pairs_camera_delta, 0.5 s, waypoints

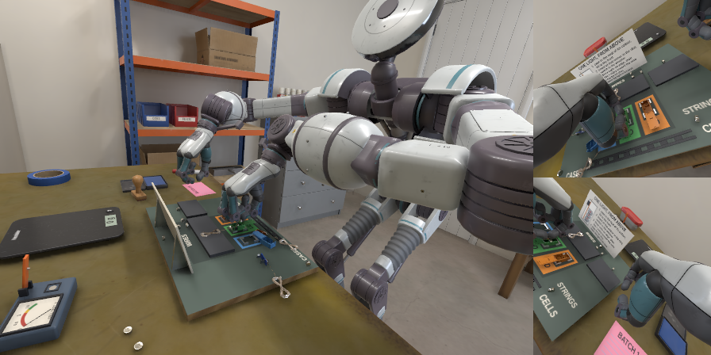R -228 14 815, -9 95 31, -54 21 -81, 3, tips 24 41 133, 27 75 136, 9 54 93. L -68 113 665, -9 95 31, 78 -13 61, 0, tips 24 -47 133, 27 -67 136, 9 -56 78. Base. Camera 357, 9 -95 -31

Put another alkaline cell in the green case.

R: position x=+0 y=+0 z=+0 grip=-1 thumb thumb_x=+0 thumb_y=+0 thumb_z=+0 index index_x=+0 index_y=+0 index_z=+0 middle middle_x=-1 middle_y=+0 middle_z=+0 | L: position x=-1 y=+5 z=+3 rotation rx=-2.0 ry=+0.9 rz=+3.1 thumb thumb_x=+1 thumb_y=-7 thumb_z=-4 index index_x=+1 index_y=+6 index_z=-3 middle middle_x=+0 middle_y=+1 middle_z=+1 | base forward=+0 left=+0 turn_left=+0.0
